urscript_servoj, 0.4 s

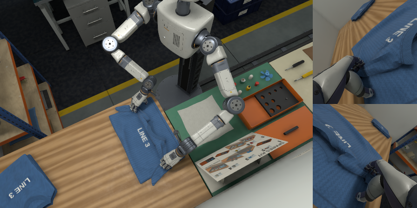R joints 78 7 -113 100 37 -82 116, 484 44 822, 1 0 -100, 99 -15 1, 76, tips 15 3 124, 21 93 126, 4 95 126, -13 91 122, -27 91 108. L joints 43 59 -56 75 77 -41 -11, 610 420 820, 0 0 -100, -95 32 0, 75, tips 15 -3 125, 21 -92 125, 4 -94 125, -13 -91 121, -27 -91 109. Torso joints 719. Base. Camera 820 589 2201, -28 -32 -91, -69 72 -4
servoj([1.3588, 0.1252, -1.9799, 1.7369, 0.6429, -1.4369, 2.0290]) # right
rq_move(53) # right
set_thumb([0.015, 0.003, 0.124]) # right
set_index([0.021, 0.093, 0.126]) # right
set_middle([0.004, 0.095, 0.126]) # right
set_ring([-0.013, 0.091, 0.122]) # right
set_little([-0.027, 0.091, 0.108]) # right
servoj([0.7563, 1.0360, -0.9699, 1.3146, 1.3485, -0.7118, -0.1920]) # left
rq_move(55) # left
set_thumb([0.015, -0.003, 0.125]) # left
set_index([0.021, -0.092, 0.125]) # left
set_middle([0.004, -0.094, 0.125]) # left
set_ring([-0.013, -0.091, 0.121]) # left
set_little([-0.027, -0.091, 0.109]) # left
set_torso([0.719])
set_base([0.000, 0.000, 0.0000])

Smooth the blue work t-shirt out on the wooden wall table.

servoj([1.4297, 0.1417, -1.9391, 1.8033, 0.7228, -1.4728, 2.0119]) # right
rq_move(63) # right
set_index([0.021, 0.089, 0.126]) # right
set_middle([0.004, 0.092, 0.125]) # right
set_ring([-0.013, 0.091, 0.121]) # right
set_little([-0.027, 0.092, 0.108]) # right
servoj([0.7978, 1.0848, -0.9526, 1.3903, 1.3450, -0.7850, -0.1433]) # left
rq_move(61) # left
set_index([0.021, -0.090, 0.125]) # left
set_middle([0.004, -0.092, 0.125]) # left
set_ring([-0.012, -0.091, 0.121]) # left
set_little([-0.028, -0.093, 0.108]) # left
set_torso([0.718])
set_base([0.000, 0.000, 0.0002])
